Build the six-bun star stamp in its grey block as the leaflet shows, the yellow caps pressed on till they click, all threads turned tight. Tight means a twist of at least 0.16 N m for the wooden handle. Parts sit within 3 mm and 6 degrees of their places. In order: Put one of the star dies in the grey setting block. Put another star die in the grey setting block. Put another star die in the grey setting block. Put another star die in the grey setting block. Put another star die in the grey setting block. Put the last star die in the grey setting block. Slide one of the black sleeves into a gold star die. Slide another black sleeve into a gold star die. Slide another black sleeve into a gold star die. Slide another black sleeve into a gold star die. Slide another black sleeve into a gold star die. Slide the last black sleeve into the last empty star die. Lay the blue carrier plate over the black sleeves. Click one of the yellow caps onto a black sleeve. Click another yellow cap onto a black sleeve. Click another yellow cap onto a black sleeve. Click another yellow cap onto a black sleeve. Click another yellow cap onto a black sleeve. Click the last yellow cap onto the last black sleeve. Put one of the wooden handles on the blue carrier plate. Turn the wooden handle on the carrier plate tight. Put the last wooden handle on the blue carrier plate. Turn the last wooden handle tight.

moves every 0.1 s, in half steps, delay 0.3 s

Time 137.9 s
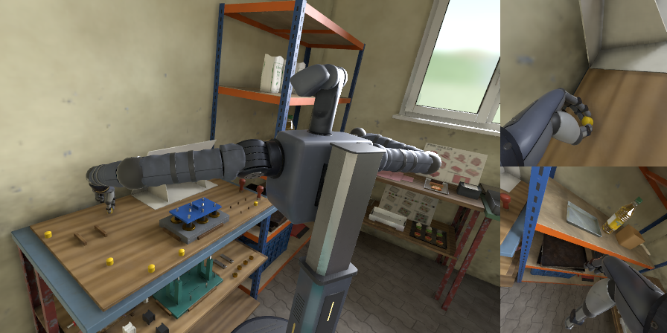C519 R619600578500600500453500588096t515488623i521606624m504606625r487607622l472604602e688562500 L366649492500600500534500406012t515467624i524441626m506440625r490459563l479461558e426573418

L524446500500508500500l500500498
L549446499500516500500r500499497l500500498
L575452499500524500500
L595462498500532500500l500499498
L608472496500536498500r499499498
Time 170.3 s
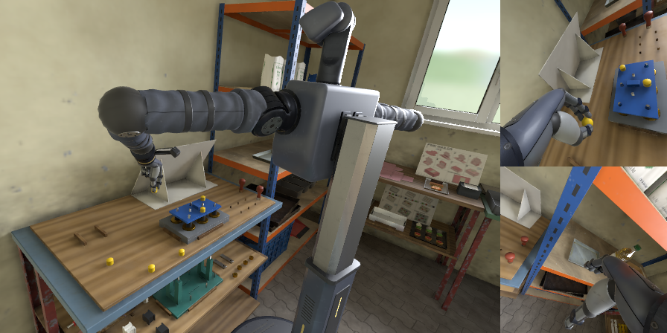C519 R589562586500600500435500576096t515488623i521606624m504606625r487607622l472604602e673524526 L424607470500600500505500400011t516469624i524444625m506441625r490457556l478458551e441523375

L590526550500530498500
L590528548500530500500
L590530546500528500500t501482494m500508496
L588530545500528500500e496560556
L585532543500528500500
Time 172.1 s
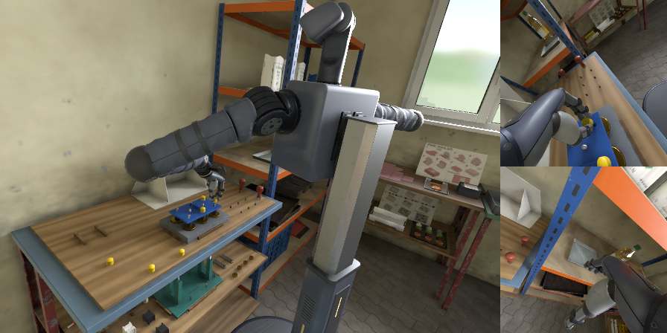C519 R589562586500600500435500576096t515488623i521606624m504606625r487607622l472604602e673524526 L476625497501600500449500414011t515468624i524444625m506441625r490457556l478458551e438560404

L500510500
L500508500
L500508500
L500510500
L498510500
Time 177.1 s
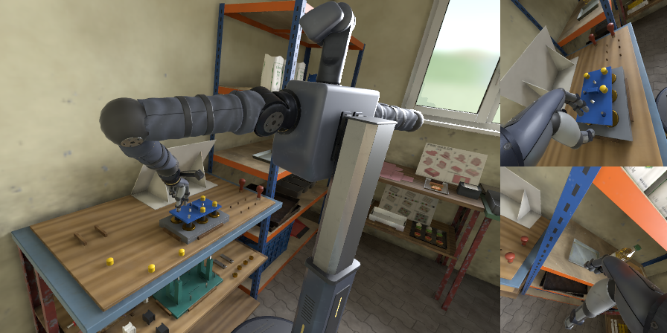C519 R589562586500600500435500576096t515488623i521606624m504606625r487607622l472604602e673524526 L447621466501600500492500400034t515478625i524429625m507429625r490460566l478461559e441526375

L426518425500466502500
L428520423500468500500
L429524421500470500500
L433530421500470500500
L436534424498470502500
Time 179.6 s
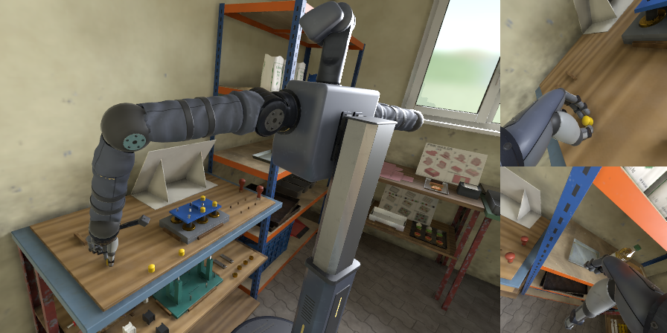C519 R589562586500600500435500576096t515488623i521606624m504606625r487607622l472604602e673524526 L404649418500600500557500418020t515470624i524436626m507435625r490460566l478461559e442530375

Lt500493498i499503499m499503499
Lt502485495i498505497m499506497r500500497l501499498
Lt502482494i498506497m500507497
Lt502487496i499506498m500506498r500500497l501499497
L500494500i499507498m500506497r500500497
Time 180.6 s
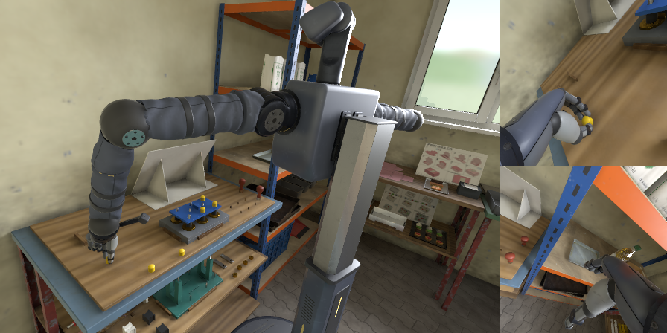C519 R589562586500600500435500576096t515488623i521606624m504606625r487607622l472604602e673524526 L404647418500600500557500418012t516467624i524440625m506439625r490460561l479460556e442528374

L551440568500524500500t501483494i498509497m500507497l500499498
L558452575500528500500l500499498
L563462578500530500500r500499499
L567472581500532498500
L571480581500534498500
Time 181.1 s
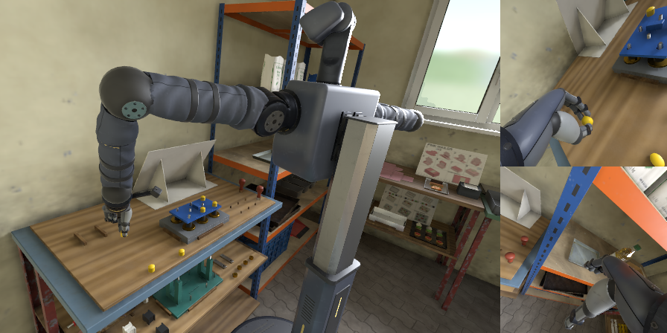C519 R589562586500600500435500576096t515488623i521606624m504606625r487607622l472604602e673524526 L413627430500600500544500410012t516466624i524440625m506439625r490460557l478459552e444514371

L573488579500534498500r499498499
L571492581500534500500
L566494586500532500500
L560494590500528498500
L551492592502526498500
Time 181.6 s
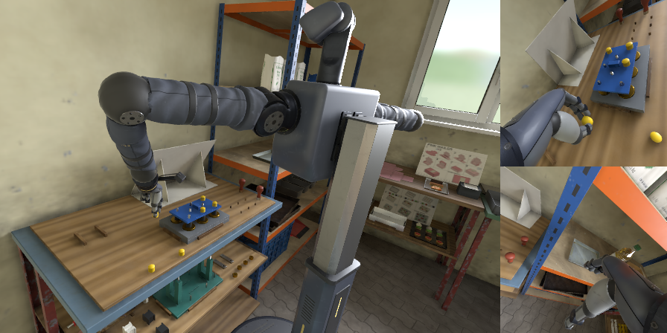C519 R589562586500600500435500576096t515488623i521606624m504606625r487607622l472604602e673524526 L431621452500600499515499401012t516466624i523440625m506439625r490458556l478458551e443516372

L545492595502524500500e481572548
L540496597500520500500
L535502592500518500500
L529516575500514500500
L518524557500510500500
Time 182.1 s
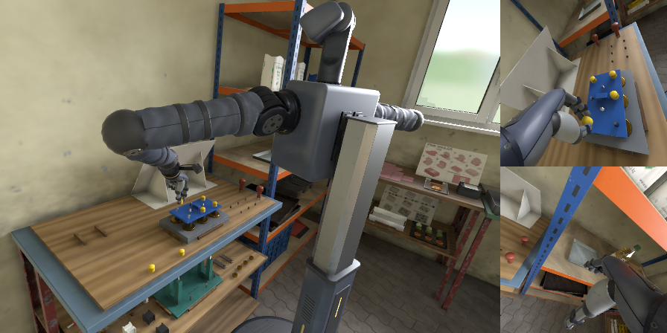C519 R589562586500600500435500576096t515488623i521606624m504606625r487607622l472604602e673524526 L445619477500600499489499401012t516466624i523440625m506439625r490457556l478458551e439534381

L510528532
L504524513
L502516500502500500500
hold
L500500500
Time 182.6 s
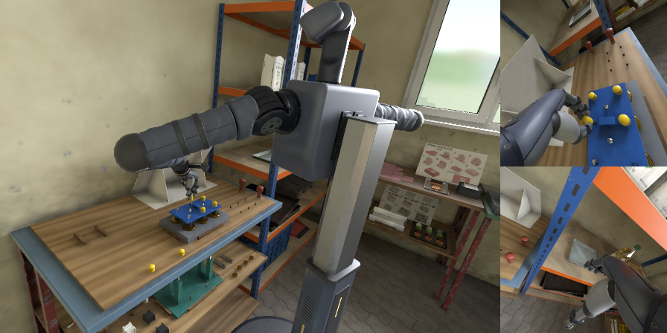C519 R589562586500600500435500576096t515488623i521606624m504606625r487607622l472604602e673524526 L451625493500600499479499402012t516466624i523440625m506439625r490457556l478458551e437550395

hold
hold
hold
hold
L502502498
L502506498
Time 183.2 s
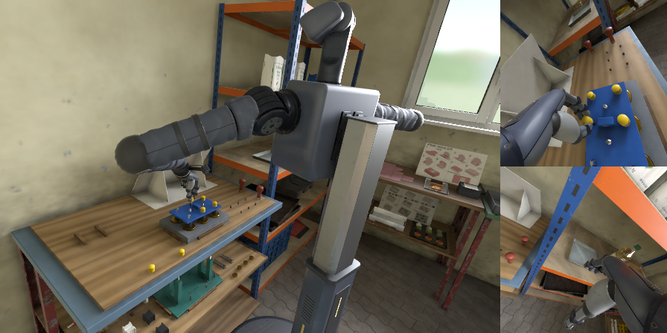C519 R589562586500600500435500576096t515488623i521606624m504606625r487607622l472604602e673524526 L451626493500600499479499402012t516466624i523440625m506439625r490457556l478458551e437551396

L502510500t500484494i499510496
L500512500
L500512500
L500512500
L500510500
L500508500
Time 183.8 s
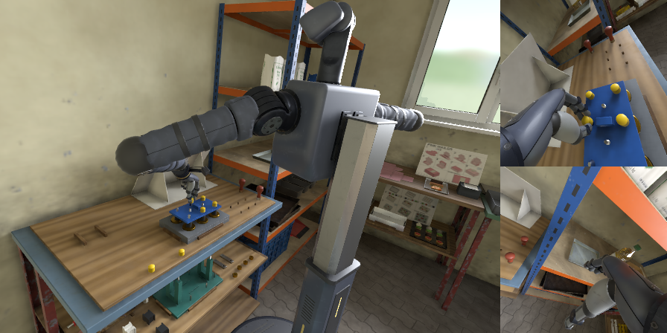C519 R589562586500600500435500576096t515488623i521606624m504606625r487607622l472604602e673524526 L451628493500600499480500402011t515466624i524441625m506439625r490457556l478458551e437552396

L500506500
hold
hold
Lt503482494i498508497
L500502500t504473489i497513495m500512495
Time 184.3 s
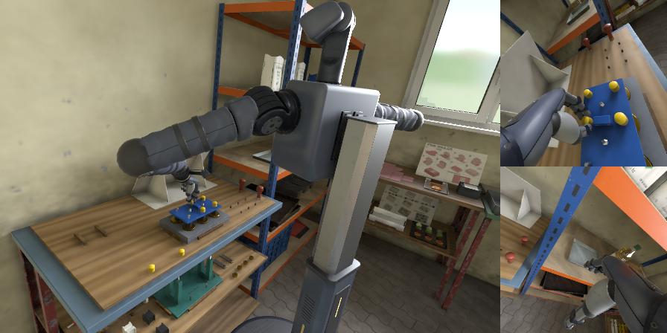C519 R589562586500600500435500576096t515488623i521606624m504606625r487607622l472604602e673524526 L451630493500600499479499402011t514467624i524441625m506439625r490457556l478458551e438553396

L500506500t505469486i497515494m499514494
L500508500i497516494
L500510500
L500512500
L498516500
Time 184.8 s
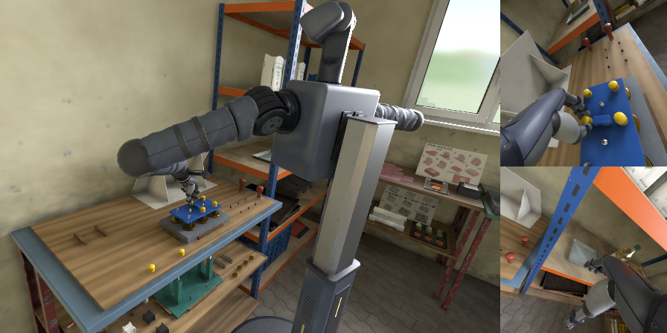C519 R589562586500600500435500576096t515488623i521606624m504606625r487607622l472604602e673524526 L451631493500600500479500402010t515466624i524441625m505440625r490457556l478458551e438554397

L498518498
L498520498
L498524498
L498526498i497514494m501513493
L498502502498500500500
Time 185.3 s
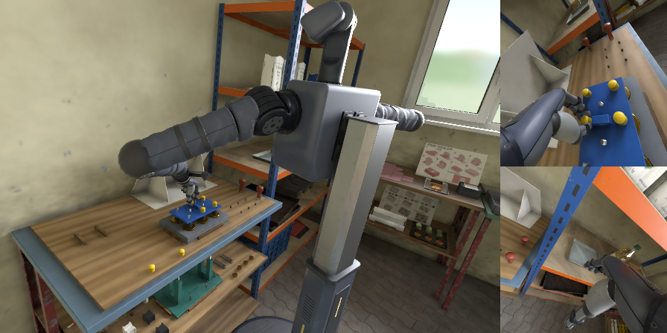C519 R590562586499600500435499576096t515488623i521606624m504606625r487607622l472604602e673524526 L451632493500600500479500402008t516465623i524442625m505441624r490457556l478458551e438554397

hold
L500504502
hold
hold
hold
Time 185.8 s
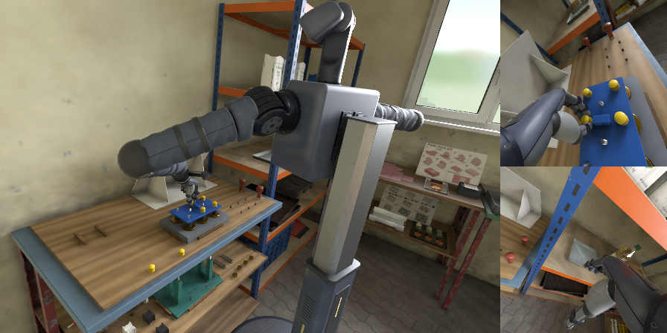C519 R589562586500600500435500576096t515488623i521606624m504606625r487607622l472604602e673524526 L451632494500600500479500402009t516465623i525442625m506441624r490457556l478458551e438554397

L500500498498500500500t501480492i497509497m500509496
L500496498t500495498i499502499m500502499
Lt500501500i500499500m500499500
Lt500502500i500498500m500498500
Lt500503500i500497500m500497500
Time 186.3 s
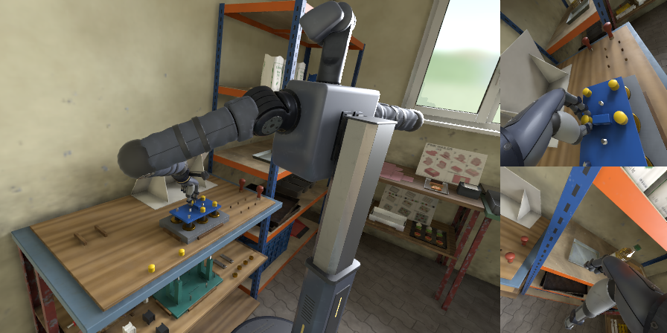C519 R589562586500600500435500576096t515488623i521606624m504606625r487607622l472604602e673524526 L451632493500600500480500402010t516465623i524441625m506440624r490457556l478458551e438554397

Lt500505500i500495500m500495500r500500501l500500501
Lt500506500i500493500m500493500r500502504l501502503
Li499495500r500501503l501503504
L500496500t499503501m500498501r500502506l501502505
L500480500l500501504
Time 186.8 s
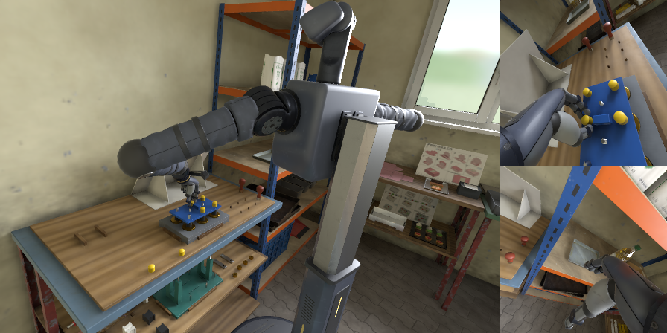C519 R589562586500600500435500576096t515488623i521606624m504606625r487607622l472604602e673524526 L451631493500600499480499402020t516471624i525436625m506435624r490457556l478458552e438554397

L501462496t499503500i500497500m500498500r500500504l500500503
L497450477500498500500t500503500m500497500r500500502
L493448454500496500500r500500502l501500502
L486468427500494500500r500500502
L483494407500492498500r500500502
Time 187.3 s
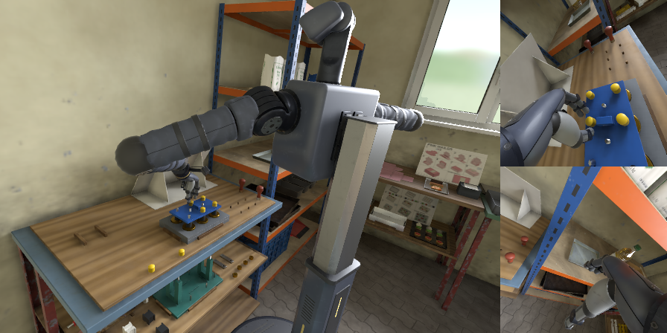C519 R589562586500600500435500576096t515488623i521606624m504606625r487607622l472604602e673524526 L451625493500600500480500402030t515476624i524431625m506431625r490459564l478461558e437552395

L481510396500488498500
L479514398500486500500
L480514400500486500500
L480512400498484500500
L480514400498484500500
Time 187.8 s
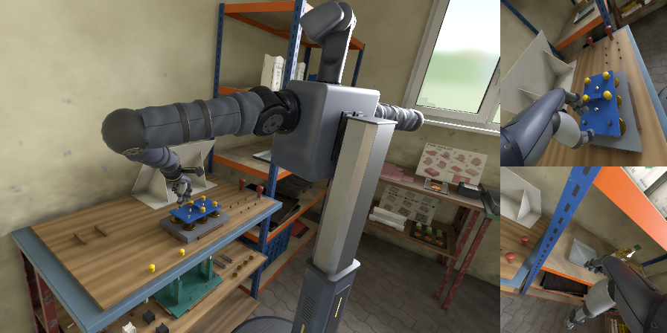C519 R589562586500600500435500576096t515488623i521606624m504606625r487607622l472604602e673524526 L447621473500600500487500401034t515478624i524429625m506429625r490460566l479461560e439534380

L480518400500484500500
L480526400500484500500
L482532402500486500500e499466506
L486538405500490500500e494484511
L487544411498492500500
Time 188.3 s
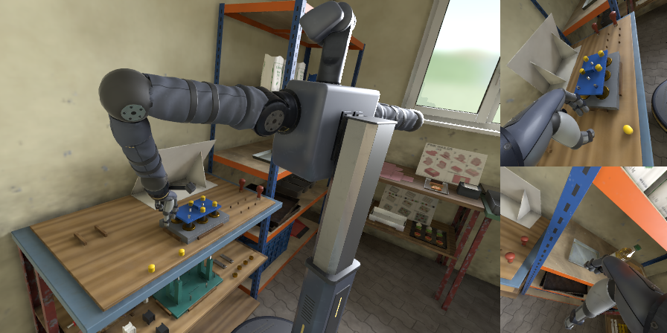C519 R589562586500600500435500576096t515488623i521606624m504606625r487607622l472604602e673524526 L441625442500600500503500400034t515478624i524429625m506429625r490460566l479461560e444514372

L488542428500492500500
L492540442500494500500
L495534463
L499526478
L499514492
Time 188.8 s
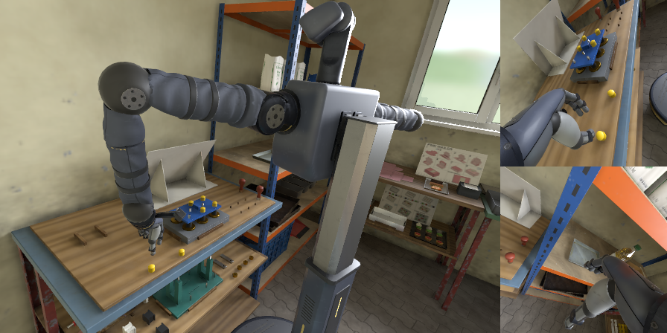C519 R589562586500600500435500576096t515488623i521606624m504606625r487607622l472604602e673524526 L438636419500600500512500401034t515478624i524429625m506429625r490460566l479461560e443512373

hold
hold
hold
L498500500
hold
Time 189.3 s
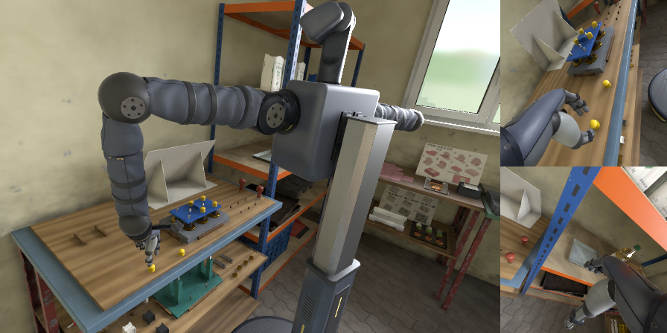C519 R589562586500600500435500576096t515488623i521606624m504606625r487607622l472604602e673524526 L438641415500600500513500401034t515478624i524429625m506429625r490460566l479461560e443516373

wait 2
L500520498
L501538496t500498500i500502500m500502500
L501540496t500495499i500501500r500500499
L500532498t500497500i500502500m500503500r501500500
L500518500500498500500t500496500i500504500m500505500r501500500
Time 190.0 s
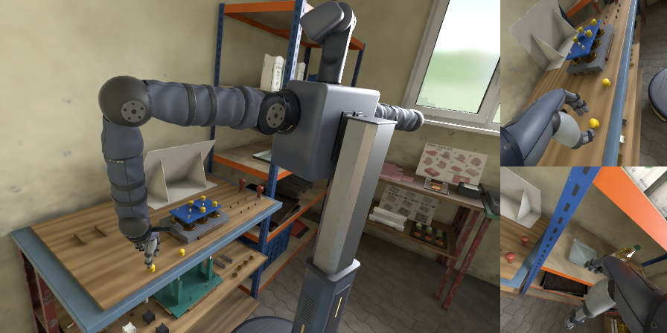C519 R589562586500600500435500576096t515488623i521606624m504606625r487607622l472604602e673524526 L438643415500600500513500401034t515478624i524429625m506429625r490460566l479461560e443518373

L500506500m500505500r500500501
L500500500t500496500i500504500m500505500r499500500
Lt500496500i500504500m500505500
Lm500505500
Lt500497500i500504500m500505500
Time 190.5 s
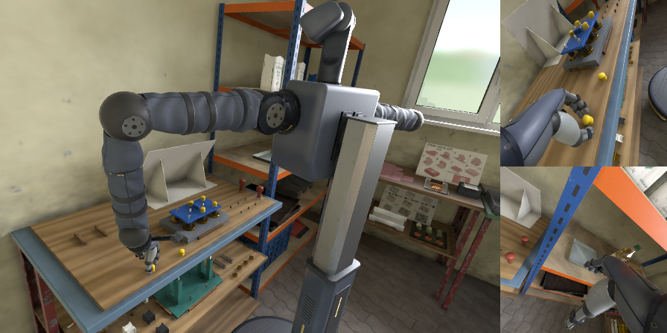C519 R589562586500600500435500576096t515488623i521606624m504606625r487607622l472604602e673524526 L437649415500600500513500401023t515472624i524434625m506435625r490460566l479461560e443524373

Lt499496500i500504500m500505500
Lt499501500i500504500m500500499
Lt500497499i499500500m500502499
Lt501489497i499503499m500505498r500500498l500499498
Lt502482495i499505498m500508497r500500497l500500497
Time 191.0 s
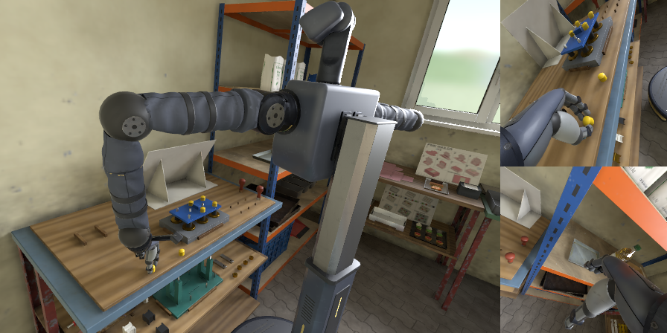C519 R589562586500600500435500576096t515488623i521606624m504606625r487607622l472604602e673524526 L438649415500600500513500401014t515469625i524439625m506441626r490460566l479461560e443525373

L500496500t501487496i499505498m500506497l501500497
L500478500t501488496i499506498m500508497r500500497l501500497
L497458504500502500500t501488496i499507498r500500497
L493440521t501487496l500500498
L490432543500504500500r500500497l500500498
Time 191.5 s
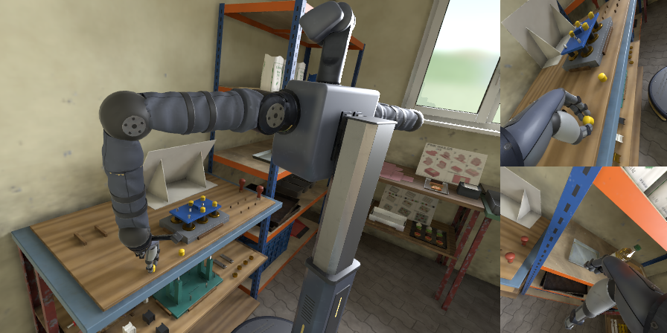C519 R589562586500600500435500576096t515488623i521606624m504606625r487607622l472604602e673524526 L438649415500600500513500401012t516467624i524439625m506441625r490460563l479461557e443524373

L486440567500504500500t500486496l500499498
L485450587500504500500r500499497l500499498
L490456596t500485496l500499498
L496458598t500485495i498507498m499508496r500499498
L504460600r500499499l500499499
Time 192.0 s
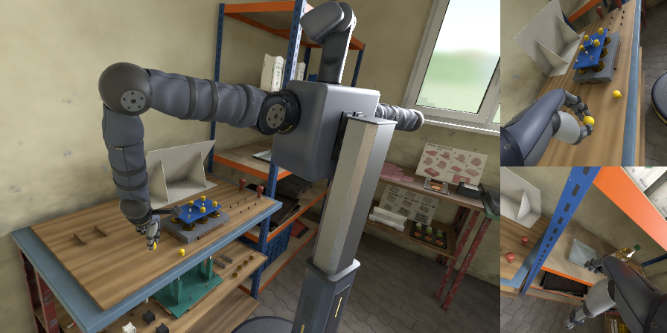C519 R589562586500600500435500576096t515488623i521606624m504606625r487607622l472604602e673524526 L435633426500600500510500401012t516468624i524440625m507441626r490460559l479460553e443512373

L510462598500498500500t501484494r500499499l500499499
L514464597500494500500i499508497r500499499
L516468599502494500500
L518478600502494500500t500484495m500508496r500499499
L521492594500494500500
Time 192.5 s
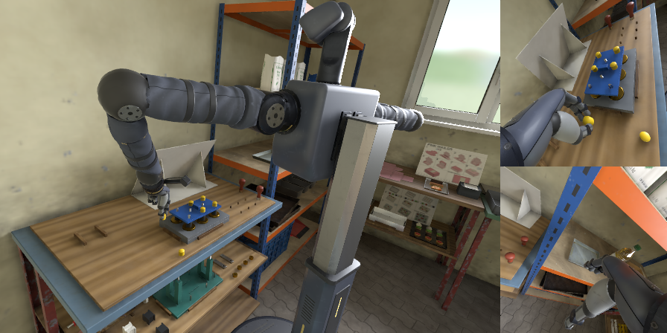C519 R589562586500600500435500576096t515488623i521606624m504606625r487607622l472604602e673524526 L435622453500600499511499401012t516467624i523439625m506442625r490458557l478459551e442515374

L517514577500494500500e504608525
L512534554t501482494
L508538525
L503530508
L502516502
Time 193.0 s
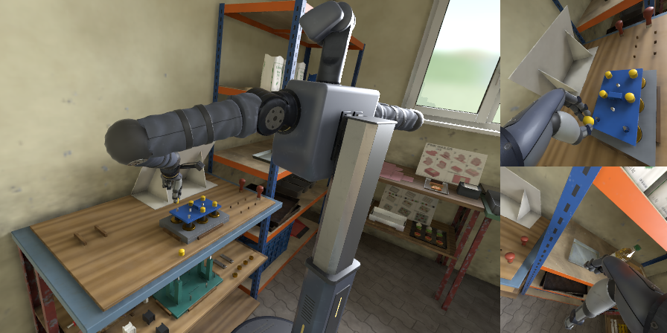C519 R589562586500600500435500576096t515488623i521606624m504606625r487607622l472604602e673524526 L440620477501600499517499401012t516467624i524440625m507442625r490457556l478458551e441539378

hold
L500500500
hold
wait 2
L498502500
L498506500
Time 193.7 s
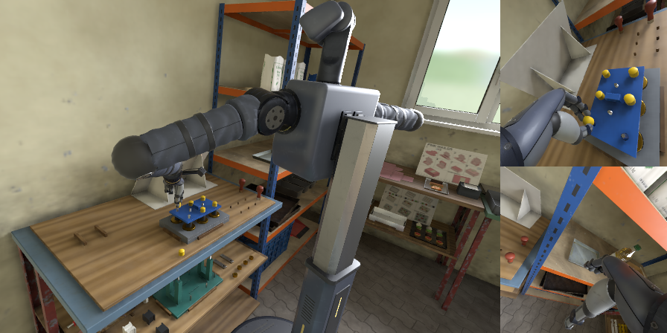C519 R589562586500600500435500576096t515488623i521606624m504606625r487607622l472604602e673524526 L441626479500600500516500401012t516467624i524440625m507442625r490457556l478458551e443548381

L498508500
L500508500
L500508500
L500510500
L500510500
L500508500
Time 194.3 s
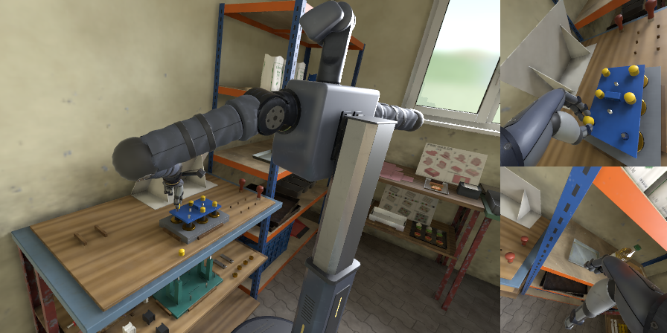C519 R589562586500600500435500576096t515488623i521606624m504606625r487607622l472604602e673524526 L440627479500600500516500401012t516467624i524440625m507442625r490457556l478458551e443548381

L500508500
L500508500
hold
L500502500
hold
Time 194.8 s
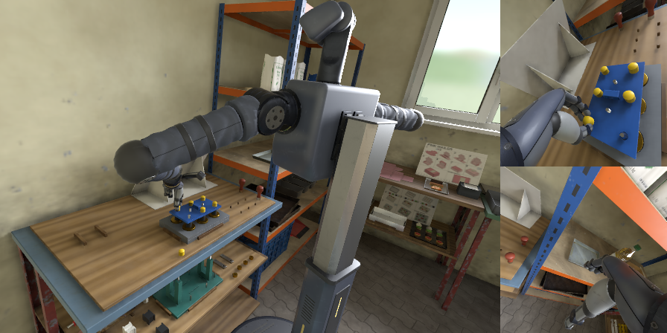C519 R589562586500600500435500576096t515488623i521606624m504606625r487607622l472604602e673524526 L440630479500600500517500401012t516467624i524440625m507442625r490457556l478458551e443550382

hold
Lt501478492i498510497m499510496
L500506500t502470486i497515494m499514493
L500508500t502469486m499515493
L500512498t503468486i497516494m499515493
L500516500
L500518498
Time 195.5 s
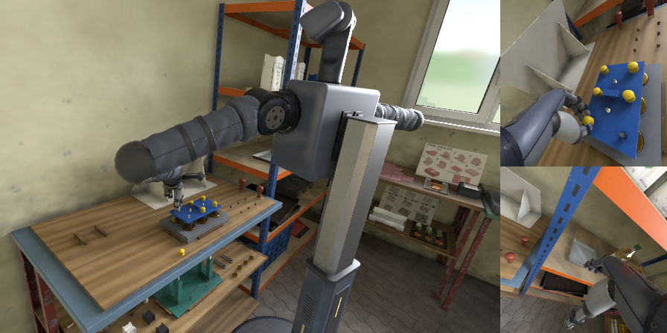C519 R589562586500600500435500576096t515488623i521606624m504606625r487607622l472604602e673524526 L440630479500600500517500401011t516467624i524440625m506442625r490457556l478458551e444551382

L500520498
L500524498
L500526498t504468485m499515492
L498502502500500500500
L498500500498500500500
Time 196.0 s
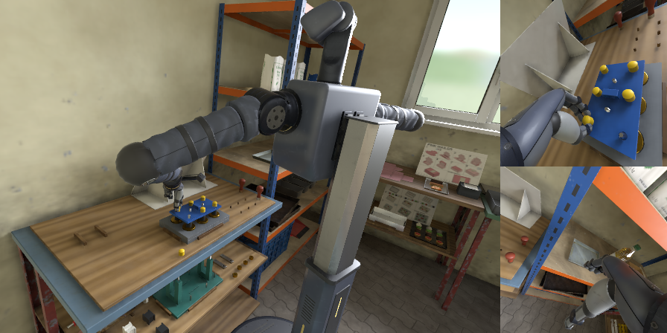C519 R590562586499600500435499576096t515488623i521606624m504606625r487607622l472604602e673524526 L440631479500600501516501401010t515467624i524441625m506443625r490457556l478458551e444551382

hold
hold
hold
L500502500
L500502500t503473489i497514495m500511495
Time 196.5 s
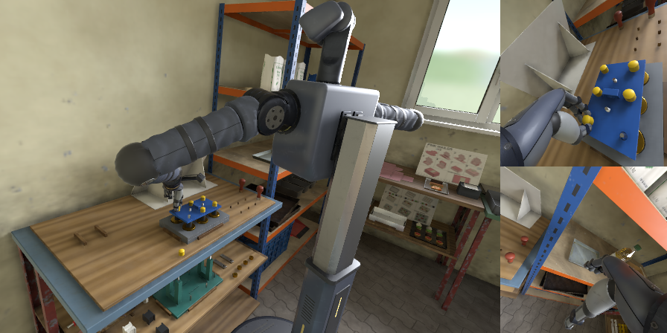C519 R589562586500600500435500576096t515488623i521606624m504606625r487607622l472604602e673524526 L440631479500600500516501401008t514466624i525441625m505445624r490457556l478458551e444551382

L500498498t501488496i499506498m500505498
L502496498t500501500i500499500m500499500
L502496500t500502500i500498500m500498500
Lt500502500i500497500m500498500
L500496500t500503500i500496500m500497500
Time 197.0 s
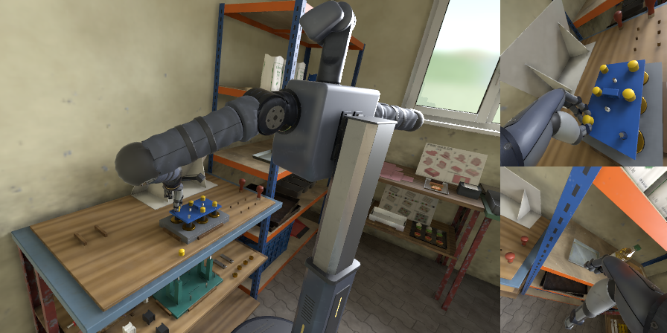C519 R589562586500600500435500576096t515488623i521606624m504606625r487607622l472604602e673524526 L440631479500600501516501401008t514466624i525440625m506445624r490457556l478458551e444551382

Lt500506500i500493500m500490500r500500503l500501503
Li499495500m500489500r500501504
Lm501492500r500502507l501502506
Lm501498500
L500492500r500500504l500500503
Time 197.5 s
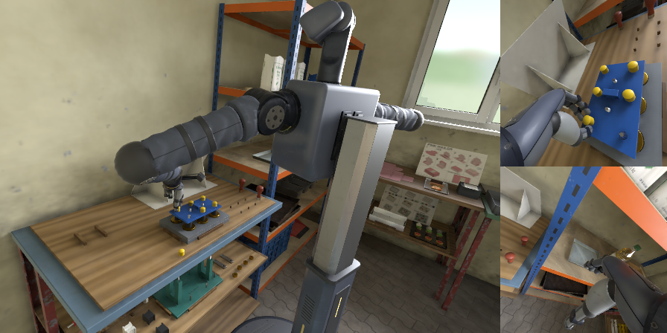C519 R589562586500600500435500576096t515488623i521606624m504606625r487607622l472604602e673524526 L440631479500600500516500401020t514471624i525435625m505439625r490457556l478459551e444551382

L500476498r500500502l500500502
L504460486500494500500t501503500i500497500m500497500r500500502l500500502
L514452460498482500500
L525464437498472498500r500500502
L530494421500468498500
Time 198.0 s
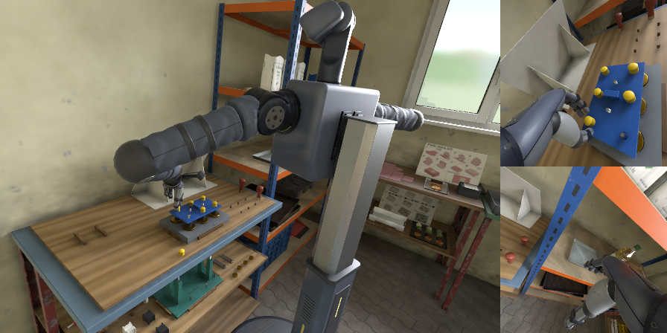C519 R589562586500600500435500576096t515488623i521606624m504606625r487607622l472604602e673524526 L440628479500600500516500401028t514475624i524432625m506432625r490459564l478460558e443549381

L530524418500468500500
L530544418500470500500
L528550419500472500500
L528550419500474498500
L527546423500478500500
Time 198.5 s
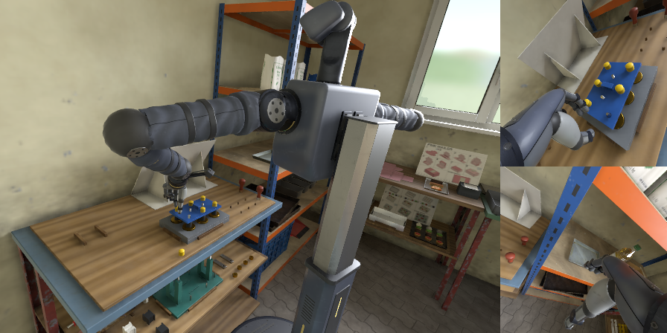C519 R589562586500600500435500576096t515488623i521606624m504606625r487607622l472604602e673524526 L445622464500600500537500407034t515478624i524429625m506429625r490459566l478461559e443532373

L524542435500482500500
L517536452500486500500
L510528471500492500500
L506520485498496500500
hold
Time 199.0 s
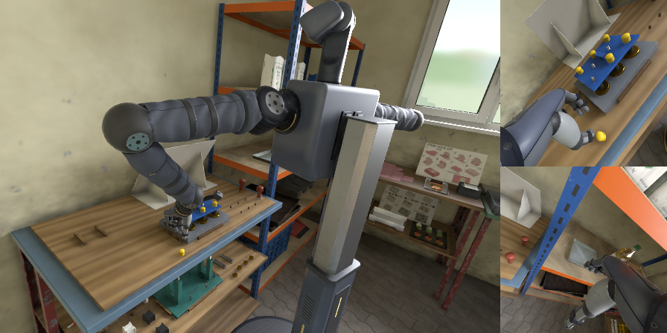C519 R589562586500600500435500576096t515488623i521606624m504606625r487607622l472604602e673524526 L454636442501600500559500419034t515478624i524429625m506429625r490459566l478461559e445530371

hold
L500500500
hold
hold
L500520500
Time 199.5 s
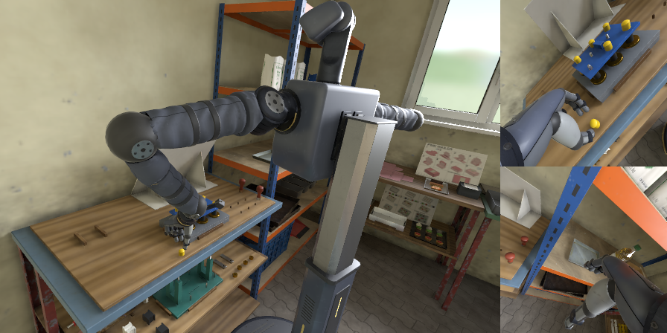C519 R589562586500600500435500576096t515488623i521606624m504606625r487607622l472604602e673524526 L456641437501600500562499422034t515478624i524429625m506429625r490459566l478461559e447533369

L500538500502500500500t500497500i499502500m500503500
L502538498t500496500m500501500r500500499
L500530498t500497500i500503500m500502500r500501500
L500518500t500496500i500504500m500504500
Li500504500
Lt500497500i500505500m500504500
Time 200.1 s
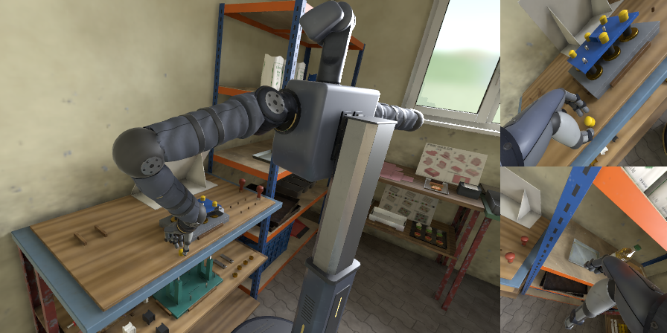C519 R589562586500600500435500576096t515488623i521606624m504606625r487607622l472604602e673524526 L456648437501600500562500422030t515475624i523431625m506430625r490459566l478461559e451540367

Lt500497500i500505500m500504500
Lt499497500i500505500m500504500
Lt499497500i500505500m500504500
Lt500497500i500505500m500504500
Lt500501500i500501500m500504500
